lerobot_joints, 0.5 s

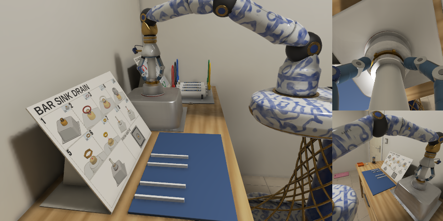R joints -15 58 -52 59 43 80 114, 650 -82 1007, 0 0 -100, -80 -60 0, 57, tips 0 -37 147, 31 18 147, -31 18 147. Torso joints 567. Base. Camera 433 873 1202, 15 -92 -35, -99 -15 -4
{"j1.pos": -15.2, "j2.pos": 57.6, "j3.pos": -52.0, "j4.pos": 59.5, "j5.pos": 42.7, "j6.pos": 79.8, "j7.pos": 114.3, "grip.pos": 40, "thumb_x.pos": 0.0, "thumb_y.pos": -37.0, "thumb_z.pos": 146.7, "index_x.pos": 31.4, "index_y.pos": 18.2, "index_z.pos": 146.6, "middle_x.pos": -31.1, "middle_y.pos": 17.6, "middle_z.pos": 146.8, "t1.pos": 566.8, "forward.pos": 0.0, "left.pos": 0.0, "turn_left.pos": 0.0}

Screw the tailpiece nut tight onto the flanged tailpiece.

{"j1.pos": -10.5, "j2.pos": 53.4, "j3.pos": -39.4, "j4.pos": 59.8, "j5.pos": 31.9, "j6.pos": 76.1, "j7.pos": 51.0, "grip.pos": 42, "thumb_x.pos": 0.0, "thumb_y.pos": -38.2, "thumb_z.pos": 146.7, "index_x.pos": 33.4, "index_y.pos": 19.0, "index_z.pos": 146.6, "middle_x.pos": -32.8, "middle_y.pos": 18.9, "middle_z.pos": 146.8, "t1.pos": 566.7, "forward.pos": 0.0, "left.pos": 0.0, "turn_left.pos": 0.0}
